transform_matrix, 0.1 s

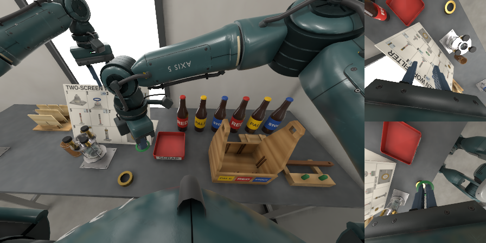R 322 138 240, -4 5 -100, -77 -64 0, 7. L 540 321 329, 0 0 -100, -58 81 0, 40. Base. Head 3 45. Camera 111 5 549, 71 4 -70, 5 -100 0
right matrix: 0.634 -0.772 -0.038 0.322 -0.771 -0.635 0.053 0.138 -0.065 -0.005 -0.998 0.240; gripper: 0.007
left matrix: -0.814 -0.581 0.001 0.540 -0.581 0.814 0.004 0.321 -0.003 0.002 -1.000 0.329; gripper: 0.040
base: 0.000 0.000 0.000
head: 0.052 0.780

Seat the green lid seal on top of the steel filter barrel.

right matrix: 0.641 -0.767 -0.038 0.320 -0.765 -0.642 0.053 0.142 -0.065 -0.005 -0.998 0.239; gripper: 0.011
left matrix: -0.814 -0.581 0.001 0.540 -0.581 0.814 0.003 0.320 -0.003 0.002 -1.000 0.329
